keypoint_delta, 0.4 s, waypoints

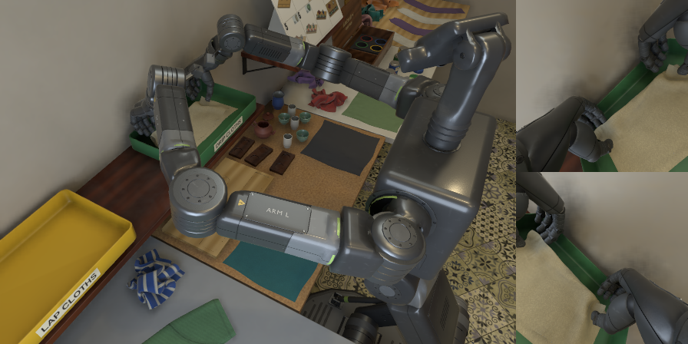R -170 645 934, 2 100 -4, -95 3 31, 30, tips 15 25 124, 21 69 125, 4 69 125, -12 70 122, -28 72 110. L -258 645 775, 4 100 0, 76 -3 -65, 30, tips 15 -24 125, 21 -69 125, 4 -69 125, -13 -70 122, -27 -72 109. Base. Camera 1047, 0 72 70, 100 0 0

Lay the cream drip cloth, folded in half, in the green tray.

R515459493499503500477498507t500493500i500506500m500506500r500507500l500506500 L513460491501503501484497515t500506500i500494500m500494500r500494500l500494500
